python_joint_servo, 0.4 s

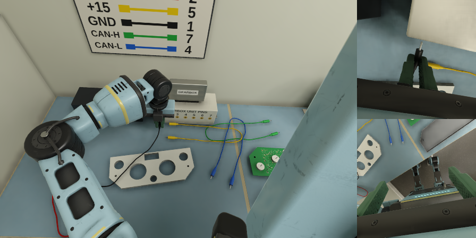R joints 165 2 -76 70 -50 115 -97, 364 28 439, 0 0 -100, 0 -100 0, 110. L joints 120 68 -88 97 90 -91 49, 511 423 57, 1 -1 -100, 34 -94 1, 11. Torso joints 349. Base. Camera 118 225 662, 58 18 -79, 36 -93 5
right.servo_j([2.880, 0.039, -1.319, 1.224, -0.871, 2.014, -1.690])
right.gripper.move(0.110)
left.servo_j([2.091, 1.185, -1.528, 1.696, 1.569, -1.585, 0.863])
left.gripper.move(0.011)
torso.move(0.349)
base.move(0.000, 0.000, 0.000)

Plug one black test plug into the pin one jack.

left.servo_j([2.078, 1.162, -1.529, 1.647, 1.561, -1.572, 0.836])
left.gripper.move(0.000)
